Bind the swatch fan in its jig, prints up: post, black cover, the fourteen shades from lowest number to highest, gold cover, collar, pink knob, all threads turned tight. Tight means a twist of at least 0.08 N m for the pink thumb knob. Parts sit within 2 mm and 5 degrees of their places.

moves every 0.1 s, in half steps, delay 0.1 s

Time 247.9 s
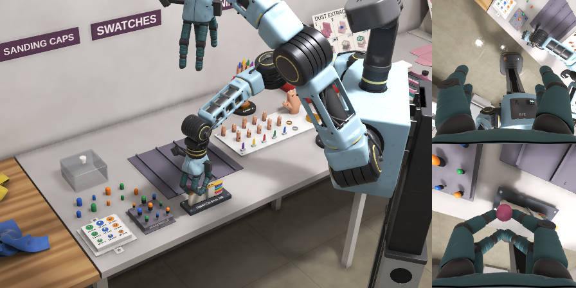C533 R491770603500600500565500576019t518483630i519518631m481506626r481495627e548690649 L493634555500600500525500597112t519566631i519434631m481434631r481566631e546617514

R483500489500650500500t500514495i500477490m500491496r500509495
R481498494500650500500e490502473
R479498500500650500500
R480498506500650500500
R482500509500650500500t500513495i500478491m500492496r500508496
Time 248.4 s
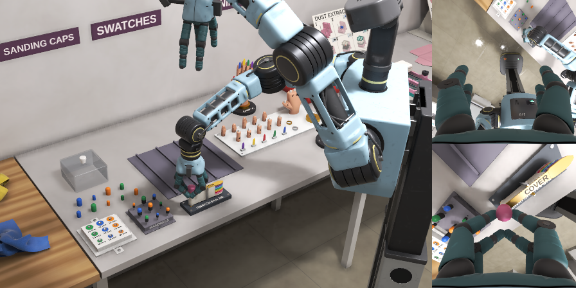C533 R487770601500600500600500492019t518483630i519518631m481506627r481495627e546691644 L493634555500600500525500597112t519566631i519434631m481434631r481566631e546616513

R485498515500650500500
R489498517500650500500i500479491r500507496
R492498520500648500500
R496498522500648500500m500493496
R501498522500650500500
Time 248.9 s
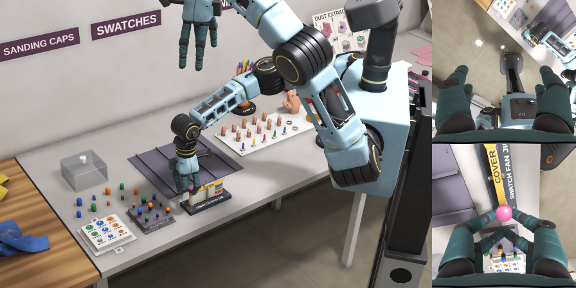C533 R483770604500600499532499405019t518483630i519518631m481506627r481495627e546691642 L493634555500600500525500597112t519566631i519434631m481434631r481566631e546616513

R505498522500642500500
R509498520500630500500
R508498514500598500500t501514495i500478491m500492496r500509496
R506498508500560500500
hold
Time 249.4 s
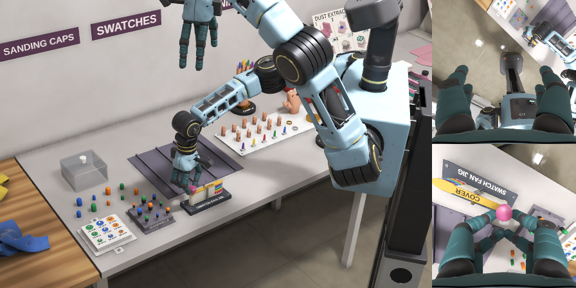C533 R484770608499600500451499413019t518483630i519518631m481506626r481495627e547692645 L493634555500600500525500597112t519566631i519434631m481434631r481566631e546616513

Rt500511496i500481492m500495498r500505497
Rt500507498i500488496m500501501r500499500
Rt500505499i500490497m500503502r500497502
Rt500504499i500493498m500502501r500498501
Rt500502499i500497499m500500499r500501499
Rt500500499i500501500r500501499
Rt500498499i500503499m500502499r500498499
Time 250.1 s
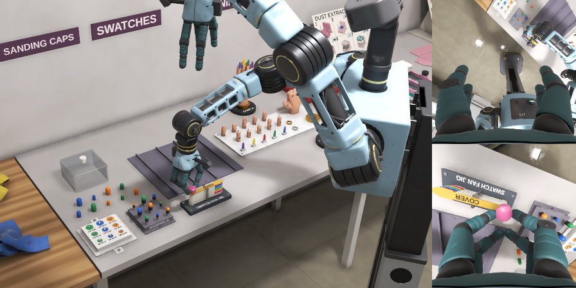C533 R484770608500600500441499419021t518482631i519519631m481508628r481493628e547692646 L493634555500600500525500597112t519566631i519434631m481434631r481566631e546616513

Rt500496500i500504500m500504500r500495500
Rt500493501i500506500m500511503r500487503
Rt500495501i500504500m500513503r500486503
Ri500502500m500511503r500488503
R502500499500494500500m500508502
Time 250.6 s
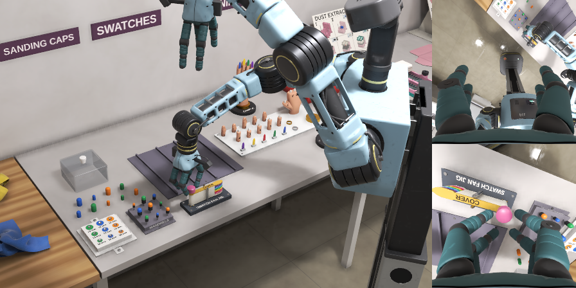C533 R484770608500600500441499419034t518475631i519525631m481519629r481481629e547692646 L493634555500600500525500597112t519566631i519434631m481434631r481566631e546616513

R500500496500468500500r500496501
R497500490500434500500
R499498485500398500500
R499498480500372500500r500499500
R502498478500358500500
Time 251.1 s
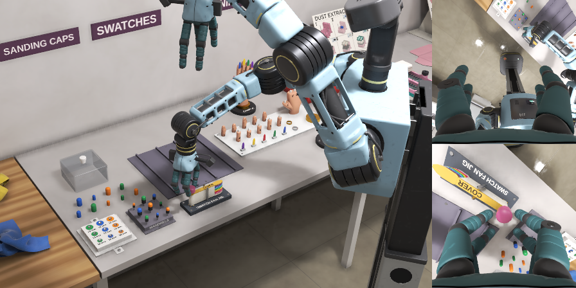C533 R483770607500600499476499403034t518475631i519525631m481524631r481476631e547692644 L493634555500600500525500597112t519566631i519434631m481434631r481566631e546616513

R506498477500352500500
R511498478501350502500
R515498481501350502500
R519498485500350500500
R521498489500350500500
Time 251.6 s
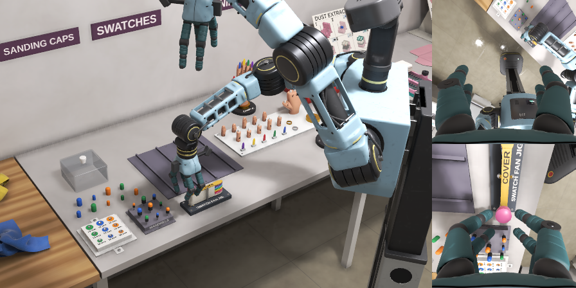C533 R485770602500600500571500430034t518475631i519525631m481524631r481475631e546692642 L493634555500600500525500597112t519566631i519434631m481434631r481566631e546616513

R525498491500350500500
R525498496500350500500
R526498502500350500500
R524498507500350500500
R522498511500352500500
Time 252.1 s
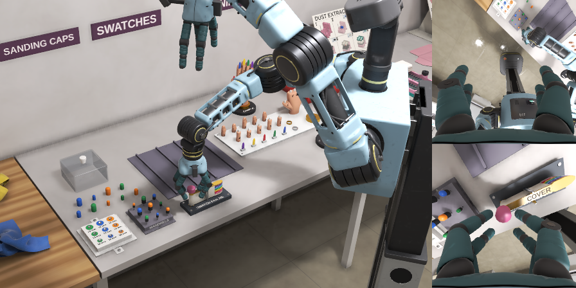C533 R489770601500600500596500528034t518475631i519525631m481524631r481475631e547691645 L493634555500600500525500597112t519566631i519434631m481434631r481566631e546616513

R519500515500352500500
R517500518499350498500
R513500520499350498500e503490514
R508498523500350500500
R503498523500350500500
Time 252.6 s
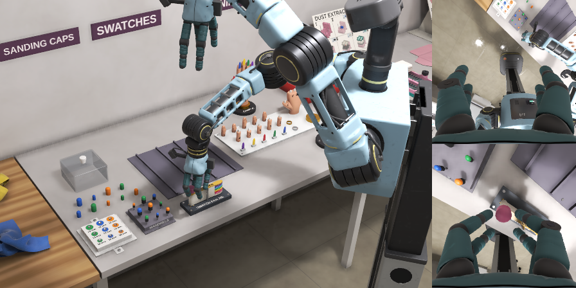C533 R492770605500600500523500597034t518475631i519525631m481524631r481475631e548689649 L493634555500600500525500597112t519566631i519434631m481434631r481566631e546616513

R496498522500350500500
R495498521500350500500
R490498519500350500500
R486498516500352500500
R483500511500364500500
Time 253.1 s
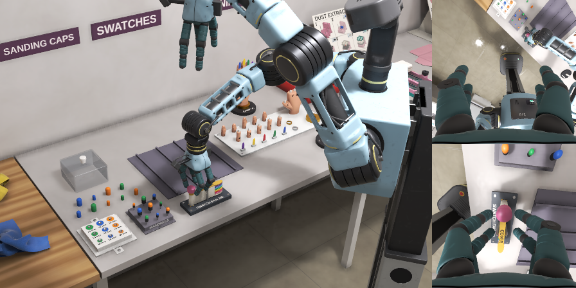C533 R491770609500600500427500568034t518475631i519525631m481524631r481475631e549688652 L493634555500600500525500597112t519566631i519434631m481434631r481566631e546617513

R485500506500384500500
R490500503500422500500
R496498500500458500500
R500498500
hold
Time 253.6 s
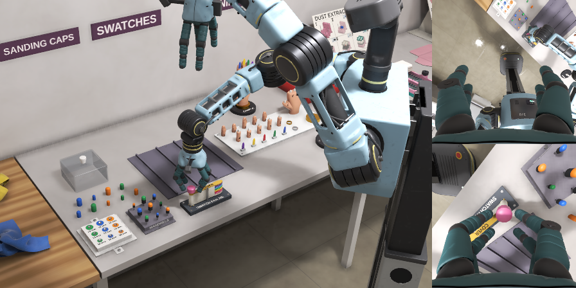C533 R488770610500600500401500511034t518475631i519525631m481524631r481475631e548689650 L493634555500600500525500597112t519566631i519434631m481434631r481566631e546617513

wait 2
Rt500505500i500495500m500495500r500504500
hold
Rt500505500i500495500m500495500
Rt500505500i500495500m500495500r500504500
Rt500505500i500495500m500495500r500504500
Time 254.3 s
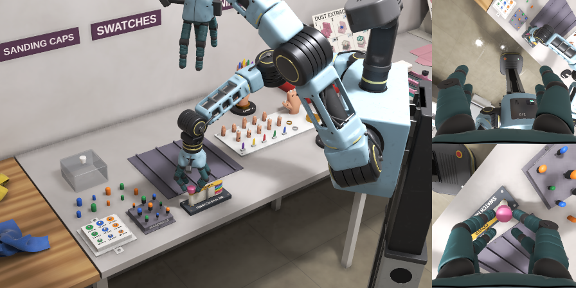C533 R488770610500600500401500510025t518480631i519521631m481520631r481479631e548689650 L493634555500600500525500597112t519566631i519434631m481434631r481566631e546617513

Rt500501500i500500501
Rt500501499i500498499m500499500r500500501
Rt500511496i500484494m500487495r500513496
Rt500519492i500471486m500475487r500525488
Rt500521491i500468484m500473485r500528485
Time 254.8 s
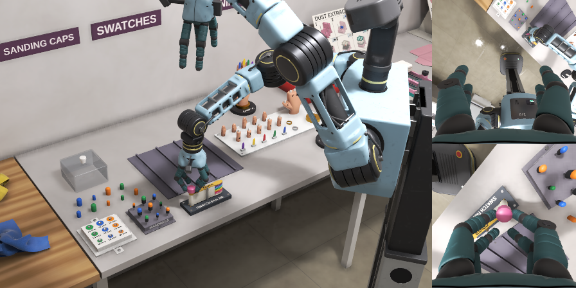C533 R488770610500600500401500510019t518483631i519518631m481510629r481487629e548689650 L493634555500600500525500597112t519566631i519434631m481434631r481566631e546617513

R506498499500516500500t500518492i500472486m500485491r500515491
R510498497500548500500t500515494i500476489m500490495r500510495
R515498494500586500500t500514495i500478490m500492496r500508496
R520498491500616500500t500512495i500480491m500494497r500507497
R520498487500636500500t500512496i500481492r500506497
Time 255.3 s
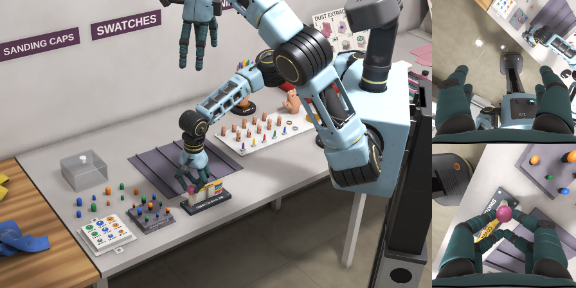C533 R489770610500600500405500531018t518483630i519518631m481505626r481493627e549689651 L493634555500600500525500597112t519566631i519434631m481434631r481566631e546617513

R518498483500644500500t500511496m500495498r500505498
R515500481500650500500i500482493m500496498
R511500478500650500500r500504498e494498489
R506500477500650500500t500510496i500483493m500496498
R501498477500650500500
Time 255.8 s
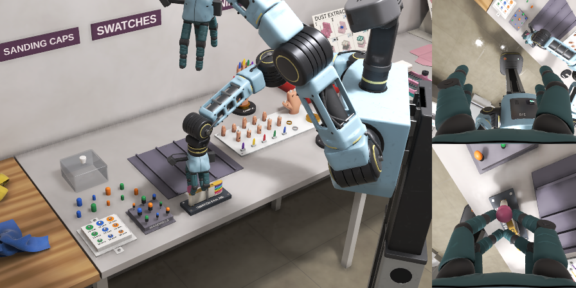C533 R492771606500600500485500599019t518483630i519518631m481505627r481493627e549689651 L493634555500600500525500597112t519566631i519434631m481434631r481566631e546617513

R497498477500650500500
R491498480500650500500
R488498482500650500500t500511496i500482492m500495497r500505497
R485498485500650500500
R482498492502650499500t500512496i500481492m500494497r500506497
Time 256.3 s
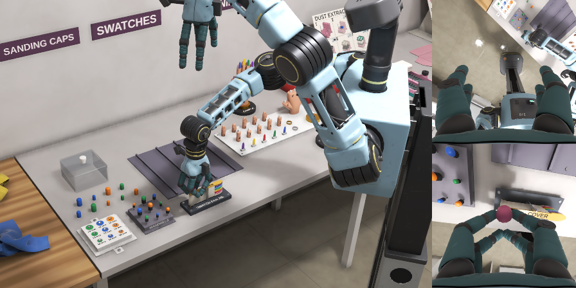C533 R490771602500600500578500562019t518483630i519518631m481505626r481493627e547690647 L493634555500600500525500597112t519566631i519434631m481434631r481566631e546617514

R481498494502650499500i500480492r500507497
R479498500500650500500t501513496m500493497
R481498503501650502500
R482498509501650502500m500494497
R484498513502650499500
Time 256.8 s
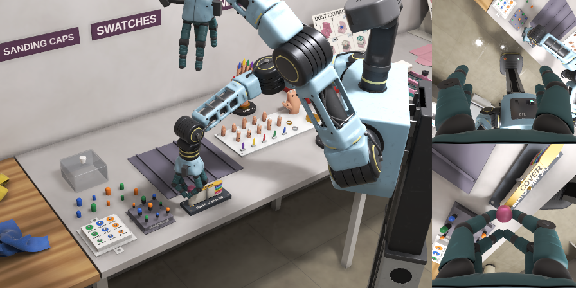C533 R486771602500600499593500462019t519483631i519518631m481505626r481493627e546691643 L493634555500600500525500597112t519566631i519434631m481434631r481566631e546617513

R486498516500650500500t500511496i500482493m500496498r500505498
R492498518500650500500t500510496r500504498
R495498521500650500500i500483493m500497498
R501498522500650500500i500484494m500497499r500503499
R505498522500642500500
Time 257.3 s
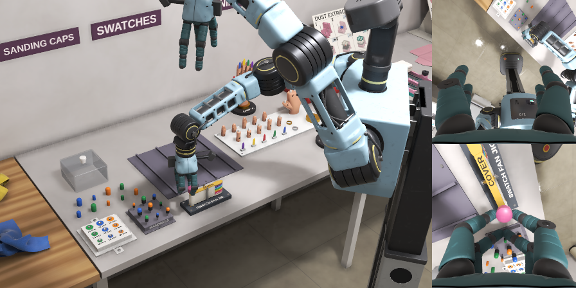C533 R483771605500600500512500401019t519483631i519518631m481505626r481492627e546692643 L493634555500600500525500597112t519566631i519434631m481434631r481566631e546617513

R508498519500630500500i500483493m500496498r500504498
R508498514500600500500
R505498509500560500500
hold
hold
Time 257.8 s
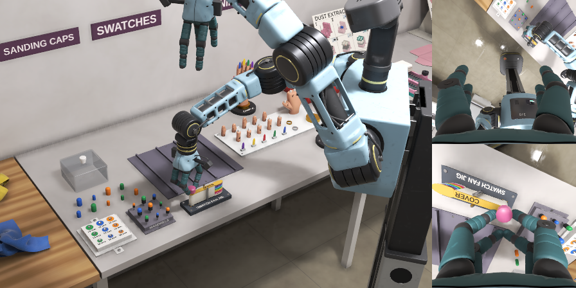C533 R484771608500600500443500418019t519483630i519518631m481505627r481492627e547692645 L493634555500600500525500597112t519566631i519434631m481434631r481566631e546617513

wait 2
Rt500508498i500486495
Rt500503499i500495498m500499499r500501499
Rt500499500i500501500m500501500r500499500
Rt500497500i500503500m500503500r500497500
Rt500495500i500505500m500505501r500495501
Rt500492500i500507500m500513503r500489502
Rt500495500i500504500m500515503r500488503
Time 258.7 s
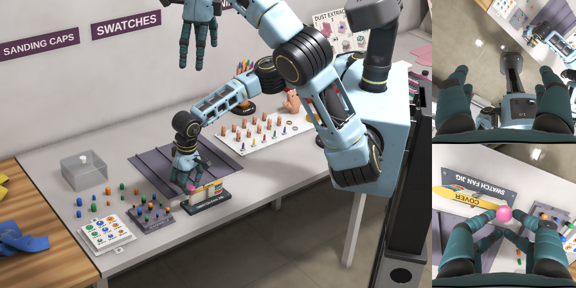C533 R484771608500600500441500419026t519480631i519521631m481508627r481490627e547692646 L493634555500600500525500597112t519566631i519434631m481434631r481566631e546617513

Rt500498500m500513503r500489503
R504498498500496500500m500508502
R502498495500468500500m500505501r500496501
R499498489500434500500m500503501
R497498486500396500500
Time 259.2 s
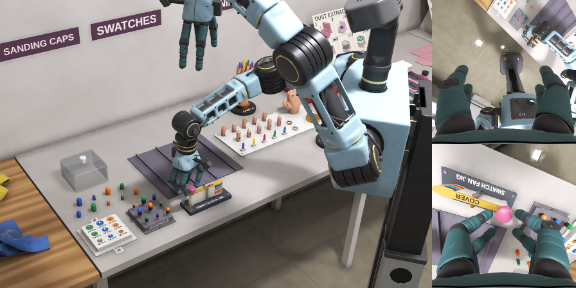C533 R484771608500600500443500418034t519475631i519525631m481523630r481477631e547692645 L493634555500600500525500597112t519566631i519434631m481434631r481566631e546617513

R499498480500372500500r500499500
R502500478500358500500
R507500478501352502500
R511498478501350502500e495492491
R516498480500350500500
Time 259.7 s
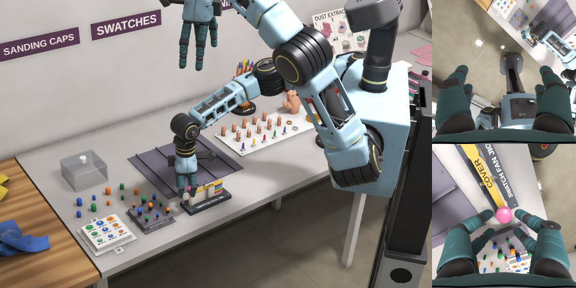C533 R483771605500600500527500404034t519475631i519525631m481525631r481475631e546692642 L493634555500600500525500597112t519566631i519434631m481434631r481566631e546617513

R520498482500348500500
R523498488500350500500
R524498494500350500500
R524498499500350500500
R524498503500350500500
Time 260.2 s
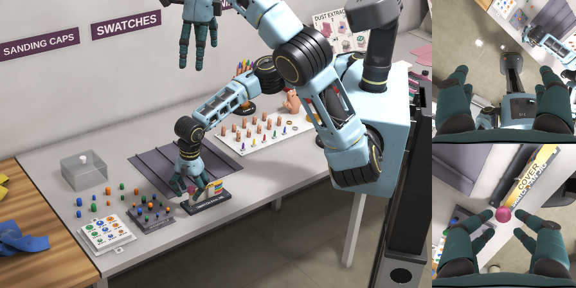C533 R487771601500600500597500477034t519475631i519525631m481525631r481475631e546691643 L493634555500600500525500597112t519566631i519434631m481434631r481566631e546617514

R524498507500348500500
R524500510499348498500
R520500516499350498500
R517500518500350500500
R511498521500350500500
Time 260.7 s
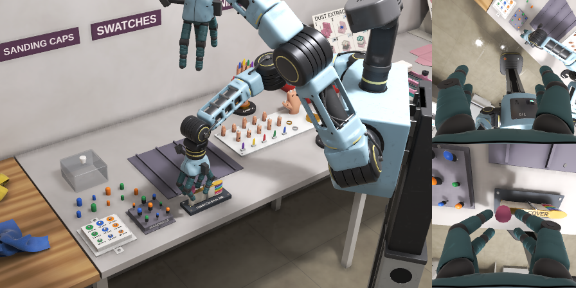C533 R491770602500600500575500566034t519475631i519525631m481525631r481475631e547690648 L493634555500600500525500597112t519566631i519434631m481434631r481566631e546617514

R507498521500350500500
R501498524500350500500
R496498522500350500500
R492498520500348500500
R489498517500348500500
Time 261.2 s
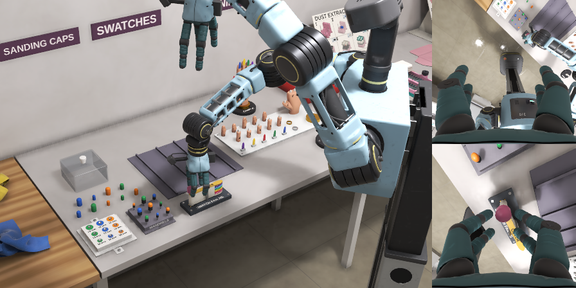C533 R492770607500600500469500595034t519475631i519525631m481525631r481475631e549689651 L493634555500600500525500597112t519566631i519434631m481434631r481566631e546617514

R485498515500352500500
R485498510500364500500
R486500508500382500500
R490500503500420500500
hold
